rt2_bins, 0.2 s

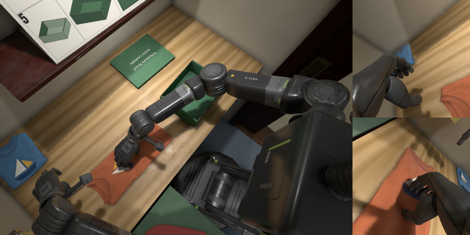R 480 116 17, 0 1 -100, 24 97 1, 47, tips 15 18 124, 21 80 125, 4 81 125, -13 78 122, -27 80 109. L 611 299 142, 8 -2 -100, -97 22 -8, 57, tips 15 -11 125, 21 -83 126, 4 -83 125, -13 -84 122, -27 -85 110. Base. Camera 296 172 857, 11 -34 -93, -89 -45 6

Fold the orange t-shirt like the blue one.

0 128 128 128 128 128 128 178 128 131 128 128 125 127 128 125 128 128 126 128 128 125 128 128 128 128 128 128 128 103 128 128 128 128 128 128 128 128 128 128 128 128 128 128 128 128 128 128
